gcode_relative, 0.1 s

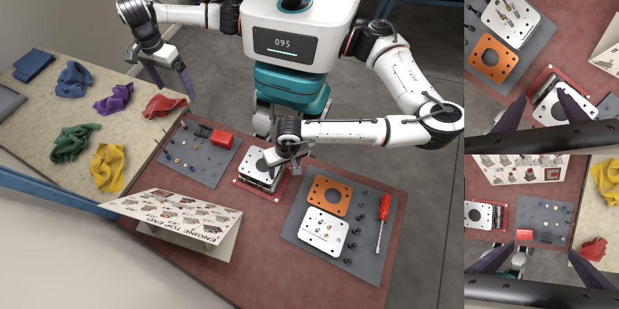R 383 -285 359, 0 0 -100, 0 -100 0, 128. L 424 131 144, 0 -1 -100, 73 -69 1, 72. Base. Camera 724 209 866, -35 -34 -88, -47 87 -15

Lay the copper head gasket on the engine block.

T2 G91 G1 X-6.3 Y23.8 Z-10.9 A0.0 B0.0 C-8.6 S72.3
